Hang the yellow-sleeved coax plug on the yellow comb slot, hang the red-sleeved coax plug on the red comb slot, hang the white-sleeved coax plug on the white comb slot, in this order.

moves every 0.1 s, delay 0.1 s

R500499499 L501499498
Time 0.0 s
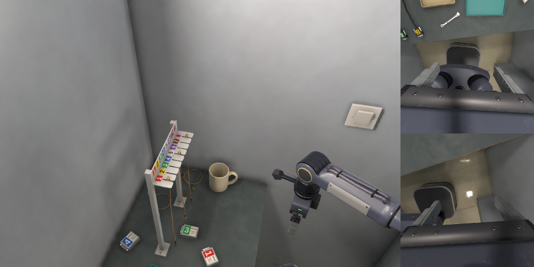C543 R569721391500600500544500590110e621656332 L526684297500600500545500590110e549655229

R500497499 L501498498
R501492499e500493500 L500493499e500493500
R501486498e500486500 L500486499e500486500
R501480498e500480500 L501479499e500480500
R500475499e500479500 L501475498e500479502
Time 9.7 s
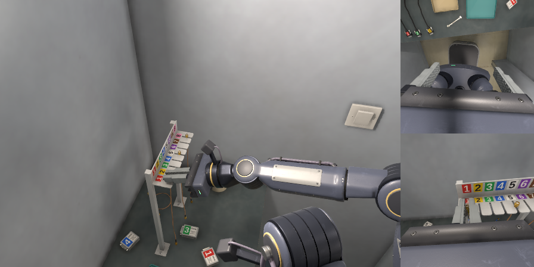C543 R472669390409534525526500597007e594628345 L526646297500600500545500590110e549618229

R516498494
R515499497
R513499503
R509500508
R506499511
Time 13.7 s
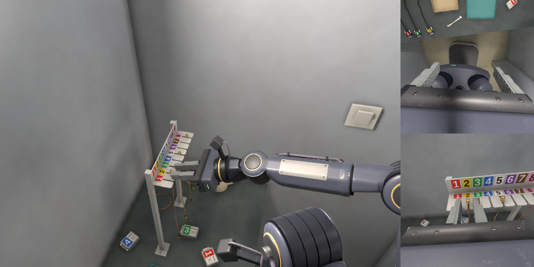C543 R477670395409534525526500597022e599629348 L526646297500600500545500590110e549618229

R511499514
R510499523
R509499528e496506506
R509499529e495507507
R507498523
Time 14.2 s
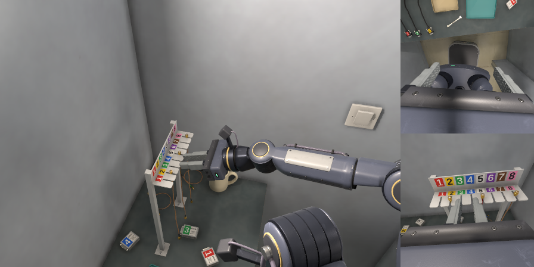C543 R483670405409534524526500597022e601630351 L526646297500600500544500590110e549618229

R506499517
R503499509
hold
hold
hold
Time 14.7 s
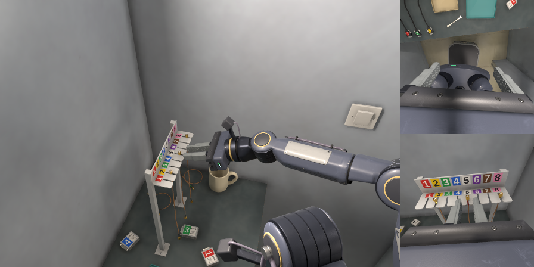C543 R484670412409534524526500597022e600633353 L526646297500600500545500590110e549618229

R497498499
R493499500
R489499502
R487499503
R488500502
R491499500
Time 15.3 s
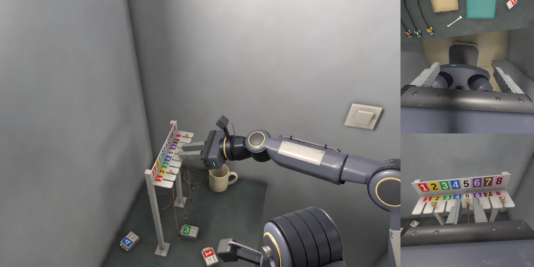C543 R480670414409534524526500597022e596635354 L526646297500600500544500590110e549618229

R496499500
hold
hold
R500498498500500500478
hold
hold
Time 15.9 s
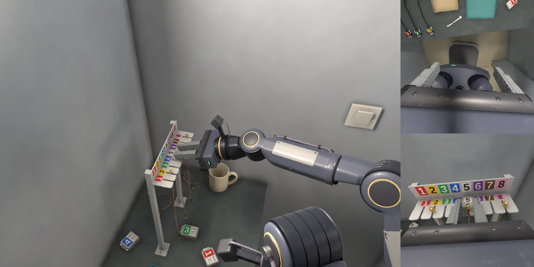C543 R478671414409534524526500597022e593636354 L526646297500600500545500590110e549618229

hold
R501500498
hold
hold
R501498498
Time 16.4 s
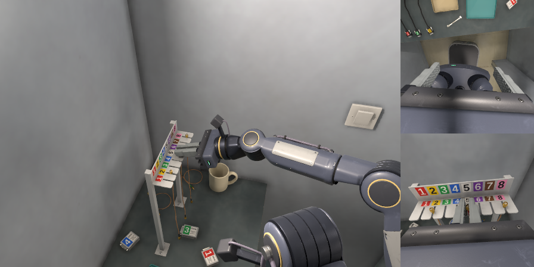C543 R478670414409534524526500597007e593636354 L526646297500600500545500590110e549618229

R501496498
hold
hold
hold
R505498497
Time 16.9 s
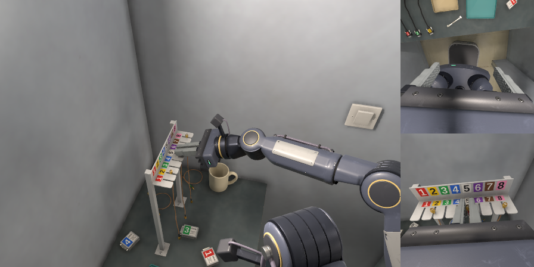C543 R478670414409534524526500597007e593635354 L526646297500600500545500590110e549618229

R510498495
R518498493
R522499491
R524499487
R521499483
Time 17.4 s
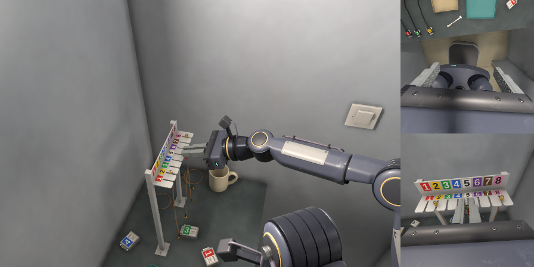C543 R484670412409534525526500597007e600633353 L526646297500600500545500590110e549618229

R515499476
R507499469
R499499465
R494499465
R490499467
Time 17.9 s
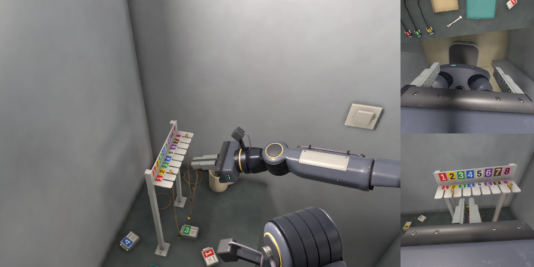C543 R490670401409534525526500597007e609627348 L526646297500600500545500590110e549618229

R488499472
R486499479
R485499487
R484499494
R483499500
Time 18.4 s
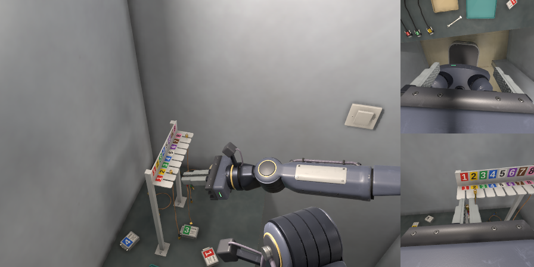C543 R483670388409534524526500597007e606626344 L526646297500600500545500590110e548618229

R483499503
R484498504
R485498503
R487499502
R490500501
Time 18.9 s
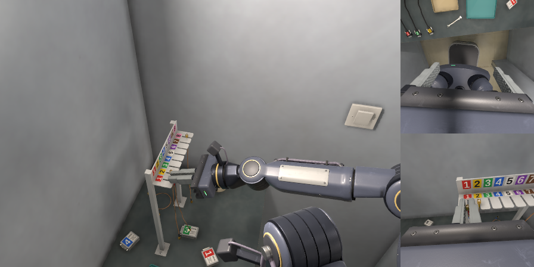C543 R474670389409534524526500597007e597627344 L526646297500600500545500590110e549618229

R495501500
R498501499
hold
R500501498
hold
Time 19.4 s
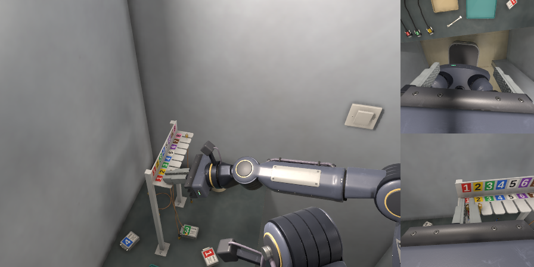C543 R471670390409534525526500597007e594629345 L526646297500600500545500590110e549618229

hold
hold
hold
hold
hold
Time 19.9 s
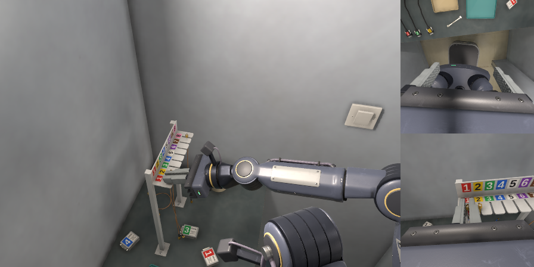C543 R471670390409534525526500597007e594629345 L526646297500600500545500590110e549618229

hold
hold
hold
hold
hold
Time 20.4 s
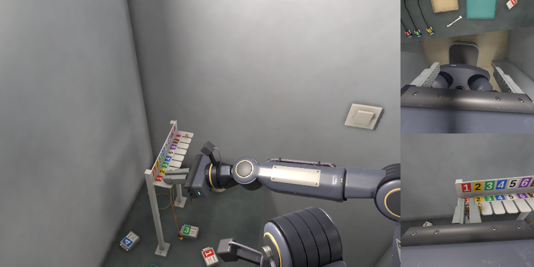C543 R471670390409534525526500597007e594629345 L526646297500600500545500590110e549618229

hold
hold
hold
R500500498500500500514
R500500498500500500508
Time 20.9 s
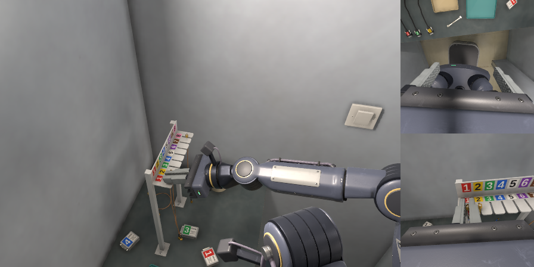C543 R471670390409534525526500597007e594629345 L526646297500600500545500590110e549618229

hold
hold
hold
R502498499500500500500
R503498499
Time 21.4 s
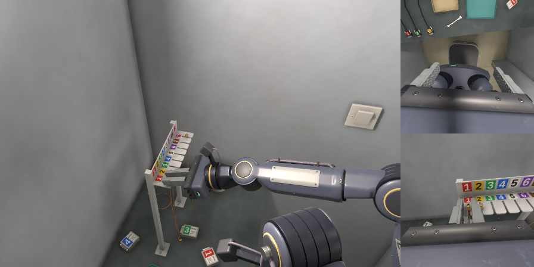C543 R471671390409534524526500597015e593629345 L526646297500600500544500590110e549618229

R506498498
R509498497
R513498496
R515498496
R514499501
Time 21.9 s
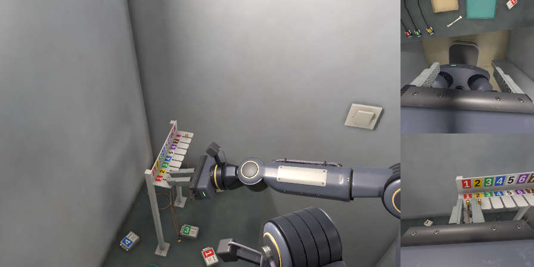C543 R475670389409534524526500597015e597628345 L526646297500600500545500590110e549618229

R512499509500500500507
R510500519
R509499527
R510499534
R511499537e496508510
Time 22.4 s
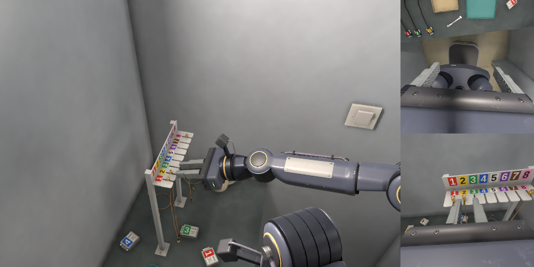C543 R481670398409534524526500597022e601629348 L526646297500600500545500590110e549618229

R512499540
R512499541
R512499541
R511499537
R510498532
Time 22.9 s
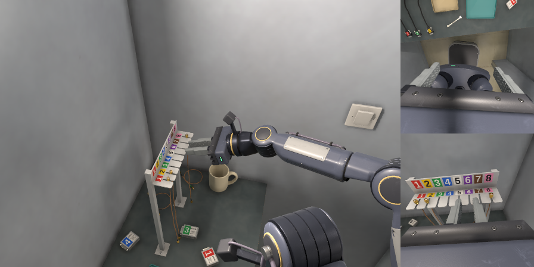C543 R486671417409534524526500597022e599634354 L526646297500600500544500590110e549618229

R508498526
R506499518
R504499510
R502498504
hold
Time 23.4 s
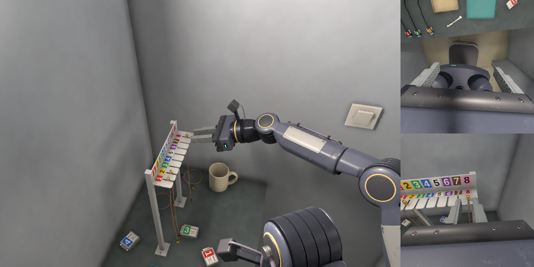C543 R489670430409534524526500597022e597639359 L526646297500600500545500590110e549618229

hold
hold
R497498499
R493498500
R489499501
R487499502
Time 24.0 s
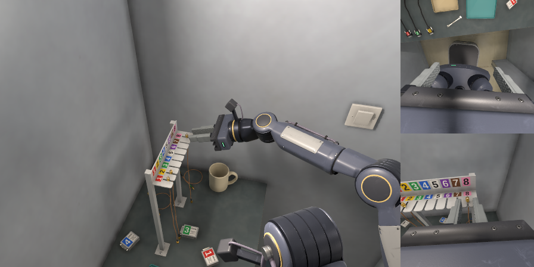C543 R487670431409534524526500597022e595640360 L526646297500600500545500590110e549618229

R488499502
R491499501
R495499499
hold
hold
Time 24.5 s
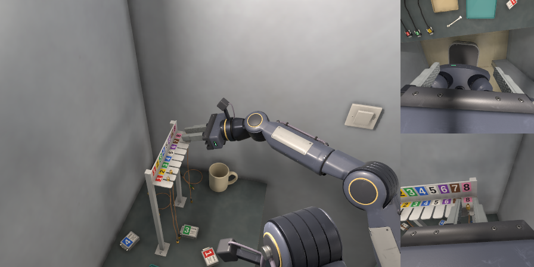C543 R482671432409534524526500597022e590644361 L526646297500600500545500590110e549618229

R501499498500500500478
hold
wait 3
R500499498
hold
hold
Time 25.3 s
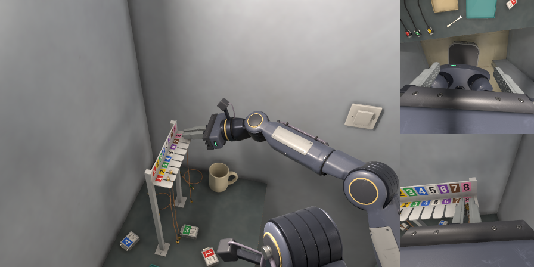C543 R483671432409534525526500597007e590644361 L526646297500600500545500590110e549618229

R501498498
R501496498
R501495498
hold
hold
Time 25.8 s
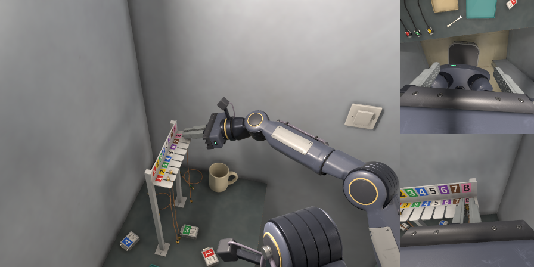C543 R483670432409534524526500597007e590644361 L526646297500600500545500590110e549618229

hold
R504498497
R508498496
R514498495
R516499493
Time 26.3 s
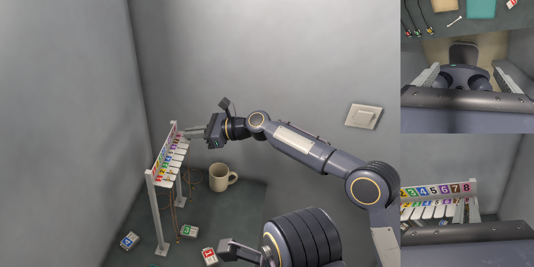C543 R484670432409534525526500596007e591643360 L526646297500600500545500590110e549618229

R513499489
R508499484
R500498477
R495498472
R493499469
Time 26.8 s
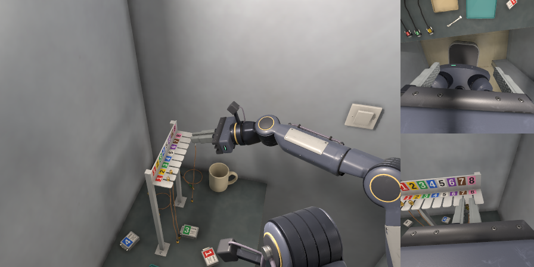C543 R489670427409534524526500597007e598637357 L526646297500600500545500590110e549618229

R493499470
R492499476
R491499483
R490499492
R489499498
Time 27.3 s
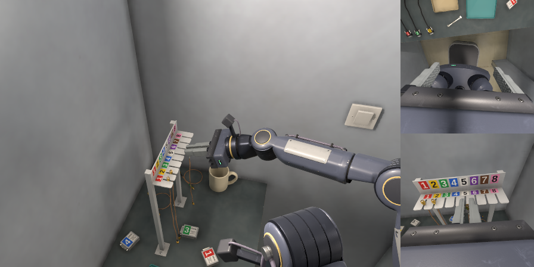C543 R485670414409534524526500597007e599633353 L526646297500600500544500590110e549618229

R488499501
R489499502
R491499501
R493500500
R497501499
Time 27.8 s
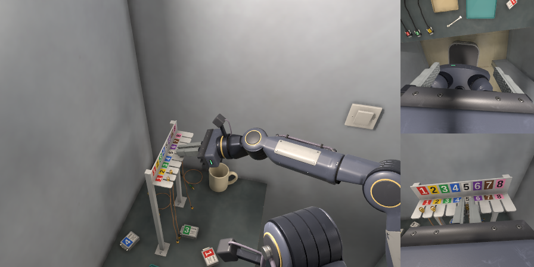C543 R479670414409535524526500597007e594635354 L526646297500600500545500590110e549618229

hold
R501501498
hold
hold
hold
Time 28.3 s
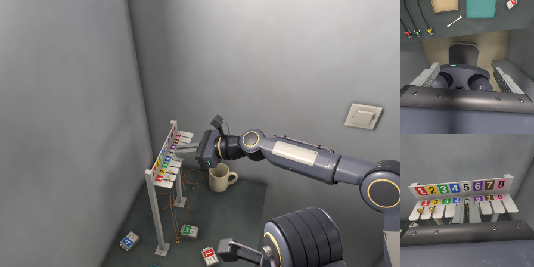C543 R478671414409534525526500597007e593636354 L526646297500600500545500590110e549618229

hold
hold
hold
hold
hold
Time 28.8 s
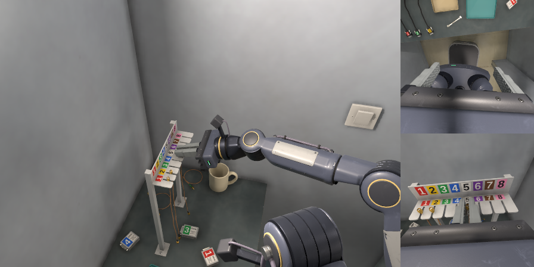C543 R478671414409534524526500597007e593636354 L526646297500600500545500590110e549618229

hold
hold
hold
hold
R500499498500500500515
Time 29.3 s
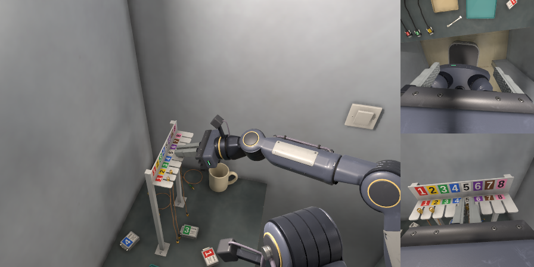C543 R478671414409534524526500597007e593636354 L526646297500600500545500590110e549618229

hold
hold
hold
hold
hold
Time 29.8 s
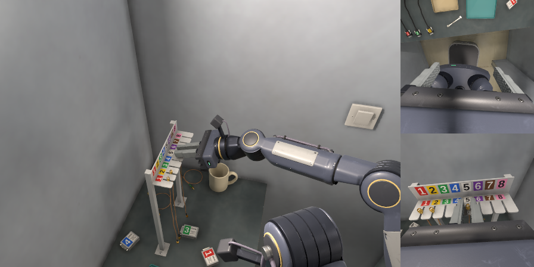C543 R478671414409534524526500597019e593636354 L526646297500600500545500590110e549618229

hold
R504498499
R508498497
R516497495
R523496492501500500540
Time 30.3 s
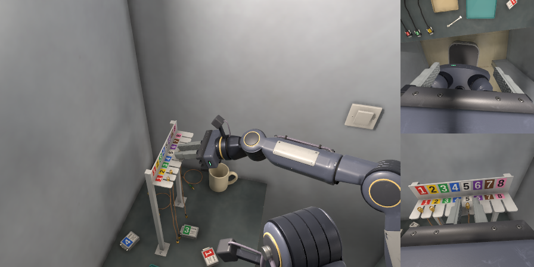C543 R478671414409534524526500597022e595635354 L526646297500600500544500590110e549618229

R530495491501499500540
R533495490500499500540
R535496490500500500540
R537496488500500500540
R534497489500500500540
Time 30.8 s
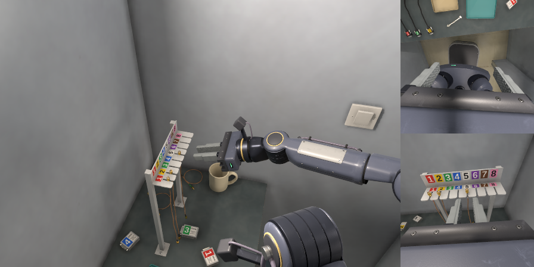C543 R494669410409534524526500597022e609629351 L526646297500600500545500590110e549618229

R530497491500500500540
R524499492500500500540
R517499494500499500540
R510499496500500500540
R504499497500500500540
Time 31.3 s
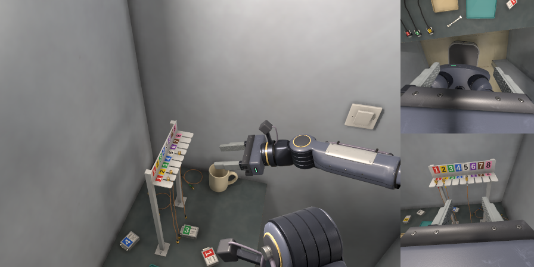C543 R508668406409534524526500597066e619625344 L526646297500600500545500590110e548618229

R501499498500500500529
hold
hold
hold
hold
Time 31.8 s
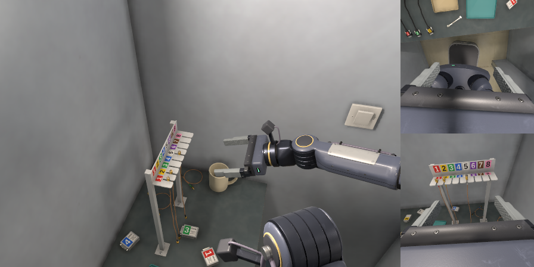C543 R509668406409534524526500597110e620624344 L526646297500600500544500590110e548618229

hold
hold
hold
hold
hold
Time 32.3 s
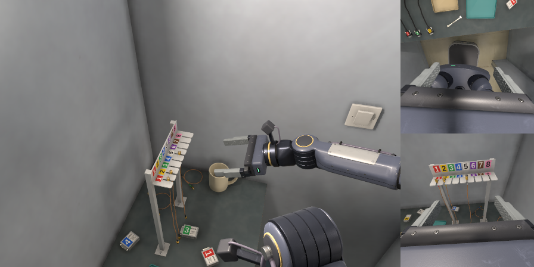C543 R509668406409534524526500597110e620624344 L526646297500600500545500590110e548618229

done
